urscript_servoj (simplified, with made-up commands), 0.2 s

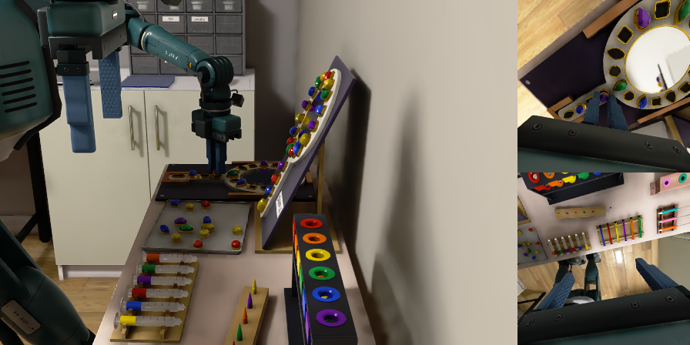R joints 134 72 -98 124 -58 110 -123, 301 -294 1122, 0 0 -100, 0 -100 0, 110. L joints 82 75 -98 115 -99 76 86, 379 347 838, 0 0 -100, 71 -71 0, 15. Torso joints 364. Base. Camera 458 -885 1290, 1 94 -35, 100 -1 1
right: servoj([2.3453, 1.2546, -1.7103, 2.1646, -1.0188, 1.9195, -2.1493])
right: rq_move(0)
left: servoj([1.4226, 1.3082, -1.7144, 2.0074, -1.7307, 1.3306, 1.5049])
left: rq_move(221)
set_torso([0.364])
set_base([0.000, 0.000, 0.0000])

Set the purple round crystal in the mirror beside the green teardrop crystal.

left: servoj([1.4138, 1.3057, -1.7177, 2.0037, -1.7379, 1.3198, 1.5067])
left: rq_move(255)
set_base([0.000, 0.000, 0.0001])
